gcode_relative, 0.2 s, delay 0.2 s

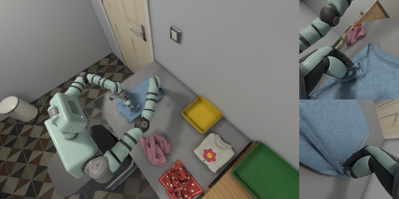R 720 -5 24, 26 -43 -87, 26 89 -36, 0, tips 11 38 102, 18 46 105, 3 47 105. L 455 32 26, 1 -39 -92, -9 92 -39, 0, tips 14 -35 103, 16 -48 105, 4 -46 104. Base. Camera 354 -458 983, 23 42 -88, 76 -64 -11

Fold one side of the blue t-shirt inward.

T1 G91 G1 X0.0 Y2.2 Z1.1 A0.0 B0.0 C0.0 S17.5
T1 M100 (thumb) -0.2 0.7 -0.5
T1 M100 (index) -0.2 1.7 -0.4
T1 M100 (middle) 0.4 1.7 0.2
T2 G91 G1 X0.5 Y2.2 Z1.5 A0.0 B0.0 C0.0 S20.3
T2 M100 (thumb) 0.0 3.6 0.1
T2 M100 (index) -0.2 -1.4 -0.2
T2 M100 (middle) 0.2 -0.1 0.1
